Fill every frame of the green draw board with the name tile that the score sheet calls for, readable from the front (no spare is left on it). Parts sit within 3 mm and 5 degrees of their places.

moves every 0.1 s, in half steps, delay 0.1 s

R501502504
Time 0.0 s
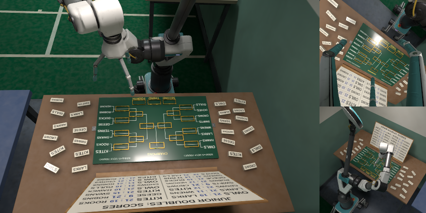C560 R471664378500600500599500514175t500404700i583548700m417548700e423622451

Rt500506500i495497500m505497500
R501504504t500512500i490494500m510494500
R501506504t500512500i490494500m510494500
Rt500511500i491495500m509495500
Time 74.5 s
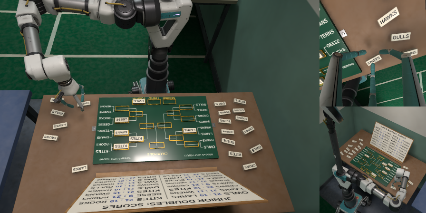C560 R413722377500600501440499580048t500470699i527515699m473516699e377635459

R401500488498596501500
R406500489500590500500
R419502490500578500500
R433504493498564501500
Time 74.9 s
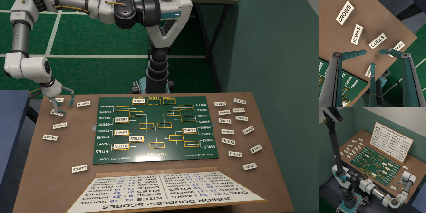C560 R397722374500600500492500600048t500470699i527515699m473516699e378634463

R458510497499542503500
R478514500499522503500e498514479
hold
R501508502
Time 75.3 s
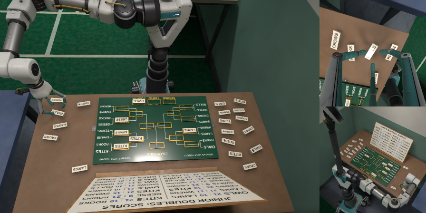C560 R387723373500600500522500598048t500470699i527515699m473516699e378634463

hold
hold
R501500502500500500500
hold
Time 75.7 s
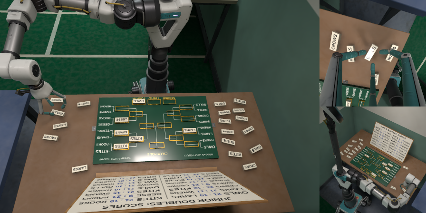C560 R387724373500600500522500597048t500470699i527515699m473516699e378635463

hold
hold
R503514503
R504528500
R504536500
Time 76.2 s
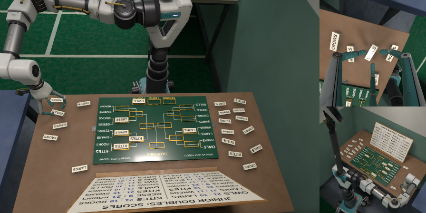C560 R387725373500600500522500597048t500470699i527515699m473516699e378635463

R503534501
R501528504
R501520504
hold
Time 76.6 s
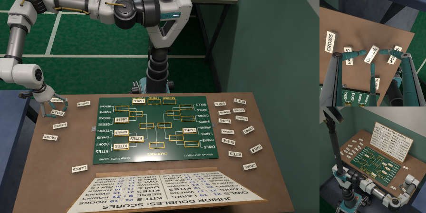C560 R388730372500600500522500597048t500470699i527515699m473516699e377635461

hold
hold
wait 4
Rt500505500i496497500m504497500
Rt500511500i491495500m509494500
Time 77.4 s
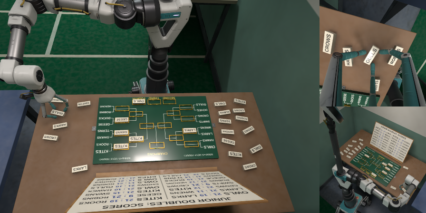C560 R388732372500600500522500597048t500470699i526515699m474515699e377635461

Rt500512500i490494500m510494500
R501502502t500511500i490494500m510494500
Rt500502499i498498499m502498499
Rt500506497i495495497m505495497
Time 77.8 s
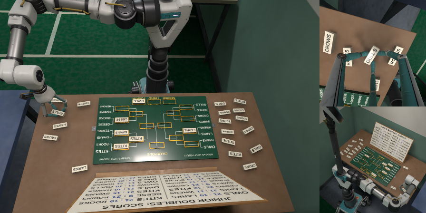C560 R388732372500600500522500597030t500479701i518512700m482512700e377635461

R501494504
R501478504t500510498i493493498m507493498
R514460503i495493499m505493499
R534448504
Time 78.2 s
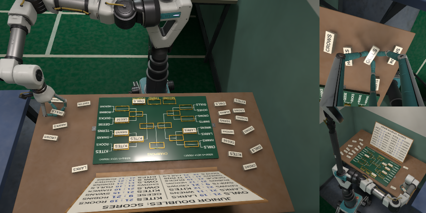C560 R388730372500600500522500597028t500478699i516511699m484511699e377635461

R565450507500498500500
R598466510500496500500e498512473
R625482513500494500500i496493498m503493498e498518460
R638494514500492500500e497524452
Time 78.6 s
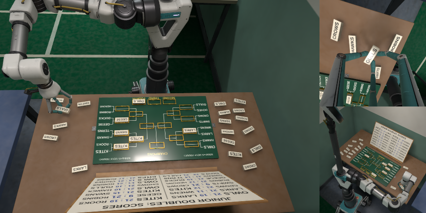C560 R399723373500600500521500598027t500478700i516511699m484511699e378634462

R641498515500492500500
R641500515i497492498m503493498
R642500514500494500500
R642500514499494498500
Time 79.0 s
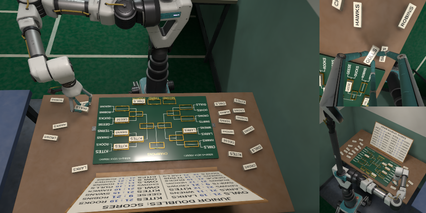C560 R422722375499600500517500599028t500478700i516510699m484510699e377637455

R642500514499492498500i493495497m507495497
R642500514499492498500
R642500514502492499500
R642500514502494499500t500509497i497494499m502494499
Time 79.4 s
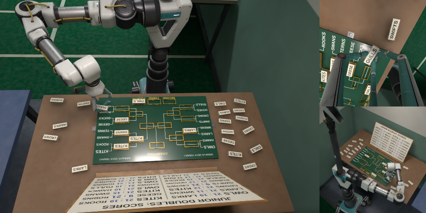C560 R446722377500600499513501599024t500478700i513511698m487511698e379642441

R642500514499494498500
R642500514499494498500e564554360
R642500514499492498500i499493499m501493499e577550359
R642500514500492500500e593544356
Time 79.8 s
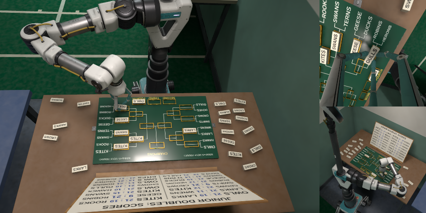C560 R470722379500600499509501600024t500478699i513511698m487511698e386652419

R642502514500492500500
R642500514500494500500
R641500515500494500500
R641500515499494498500i496495499m504495499
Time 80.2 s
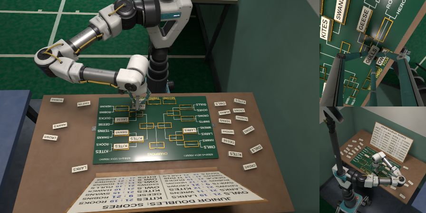C560 R493722380500600499505501600024t500478699i513510698m487510698e403659394

R643500516499492498500
R642502514499492498500
R642500514498492501500
R642500514498494501500e644494439
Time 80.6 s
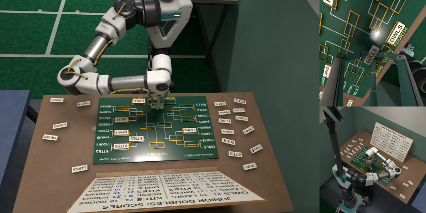C560 R517722382500600499501501600024t500478699i512511699m487511698e427664377

R641500515497494499500e639476449
R636502515499494498500e631476463
R623502515499494498500
R608502513499494498500
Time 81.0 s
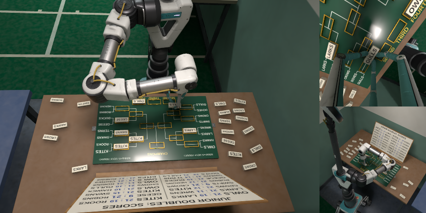C560 R540722384500600499497501600024t500478699i512511699m487511698e453662367

R581504510
R550510507
R525514503
hold
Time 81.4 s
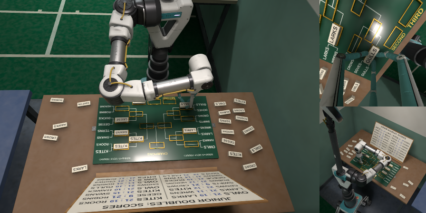C560 R553723385500600499495501600024t500478699i512511699m487511698e468662365

hold
hold
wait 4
R502506506500498500500
R503512507
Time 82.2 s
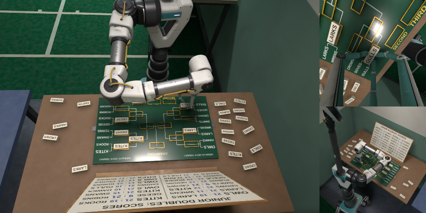C560 R554724385501600498495502600024t500478699i512511699m487511698e469663365

R503516507
R502516506t500509498i497494498m503494498
R502514506
R501514504
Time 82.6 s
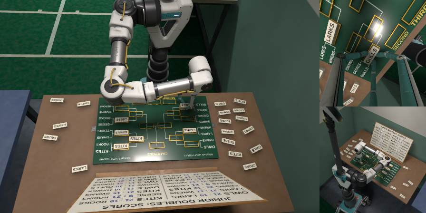C560 R554726386501600499494501600024t500478699i512511699m487511698e469664365

R501516504
R503516503
R501512504
hold
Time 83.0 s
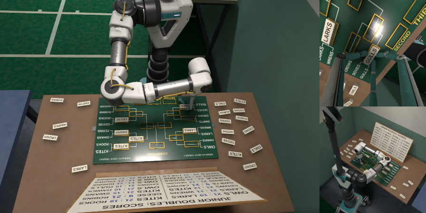C560 R554729386501600499494501600023t500478700i512510698m487510698e469665365

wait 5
Rt500505499i499498500m502498500
Rt500501500i500500501m501500500
Rt500499500i501501500m499500500
Rt500498500i502501500m498501500
Rt500498500i503501500m497501500
Rt500498500i504502500m497502500
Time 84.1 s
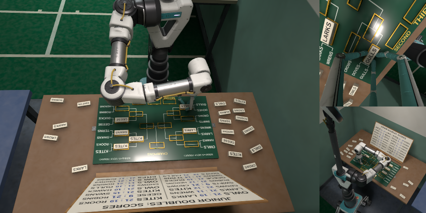C560 R554729386501600499494501600026t500475700i512511698m487511698e469665365

Rt500493500i513505501m488505501
Ri515506501m486505501
Rt500497499i511504501m491503501
Ri503501501m497500501
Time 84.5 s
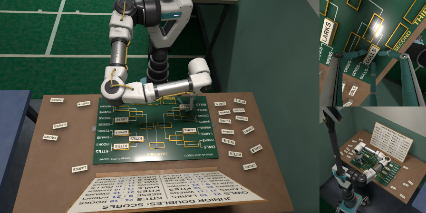C560 R554729386501600499494501600045t500469700i524515699m477515699e469666365

Rt500501500i499499501
hold
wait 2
R501486502
R496472501
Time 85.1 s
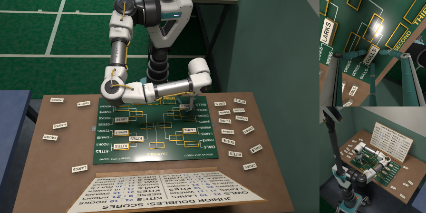C560 R554729386501600499494501600048t500469700i526516700m474515700e469666365

R474462504
R444464504
R406476506
R379488508500502500500
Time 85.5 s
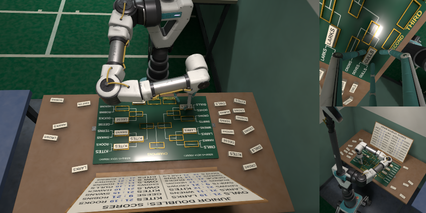C560 R549723386501600498494502600048t500469700i526515700m474515700e465663365

R364496509
R359500507
R359500507501502502500
R357502507
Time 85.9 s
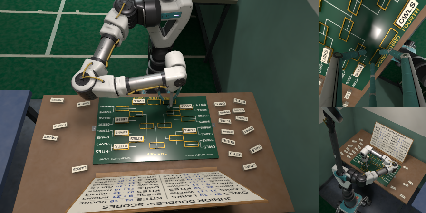C560 R526722387502600498495502600048t500469700i526515700m474515700e442662370

R358500509501504502500
R358500509e347476603
R358500509e352468618
R358500509501502502500
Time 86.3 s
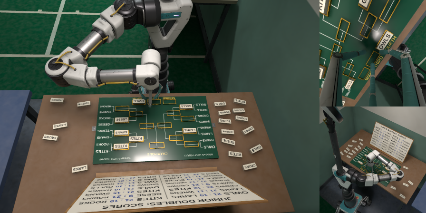C560 R501722388501600498497502600048t500469700i526515700m474515700e416660383

R360500508501502502500
R359500507
R359500507501502502500
R357500507501502502500
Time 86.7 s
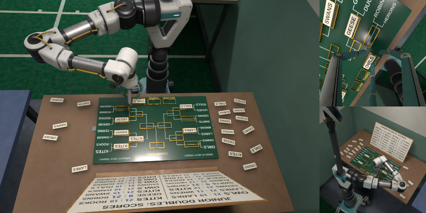C560 R477722388501600499498501600048t500469700i526515700m474515700e392653408

R355500508501504502500
R355500508
R357500507e468454653
R357500507501502502500
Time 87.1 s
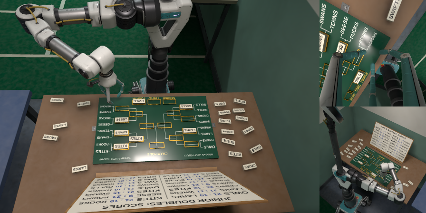C560 R453722389501600499499501600048t500469700i526515700m474515700e379644438

R357500507
R357500507501502502500
R357500507e506476588
R357500507499502503500e508486572
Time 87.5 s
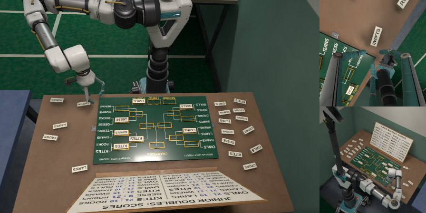C560 R429722390501600500500500600048t500469700i526515700m474515700e377637463

R357500507499504503500
R357500507
R360500508
R366500508501502502500e503500514
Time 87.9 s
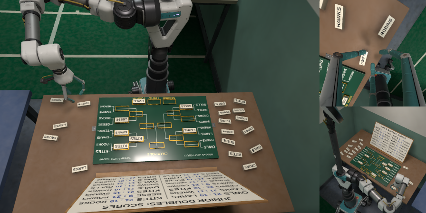C560 R404722391500600500502500600048t500469700i526515700m474515700e379633477

R383500508e500506506
R404502507
R438510505
R465516503
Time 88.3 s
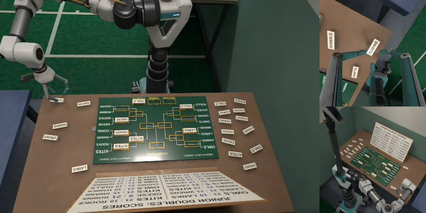C560 R385722392500600500503500600048t500469700i526515700m474515700e380633482

R486514503
hold
hold
hold
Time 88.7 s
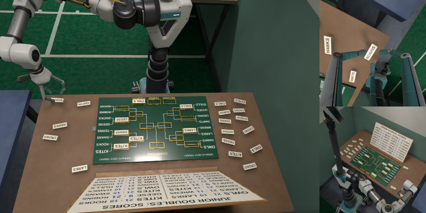C560 R382724392500600500503500600048t500469700i526515700m474515700e380633482

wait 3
R502516499499502498500
R503530497
R503540497
R504536499
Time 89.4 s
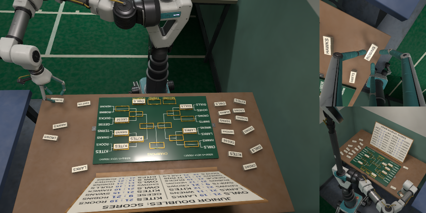C560 R382726392500600500504500600048t500469700i526515700m474515700e380633481

R503528503
R501520504
R501512504
R501506502
